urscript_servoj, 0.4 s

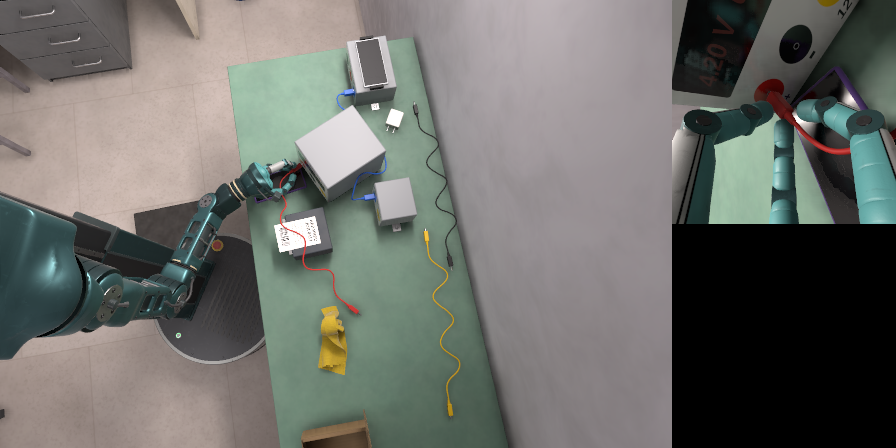R joints -92 -5 84 65 42 117, 208 442 45, 49 68 -54, -32 -44 -84, 16, tips 0 -20 152, 19 11 152, -6 3 153. Torso joints 706. Base. Camera 476 117 1253, -7 18 -98, 94 35 0
servoj([-1.5986, -0.0898, 1.4577, 1.1373, 0.7264, 2.0336])
rq_move(228)
set_thumb([0.000, -0.020, 0.152])
set_index([0.019, 0.011, 0.152])
set_middle([-0.006, 0.003, 0.153])
set_torso([0.706])
set_base([0.000, 0.000, 0.0000])

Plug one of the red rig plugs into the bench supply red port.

servoj([-1.5969, -0.0893, 1.4567, 1.1359, 0.7261, 2.0351])
rq_move(255)
set_thumb([0.000, -0.012, 0.150])
set_index([0.008, 0.005, 0.148])
set_middle([0.004, -0.002, 0.146])
set_base([0.000, 0.000, -0.0002])
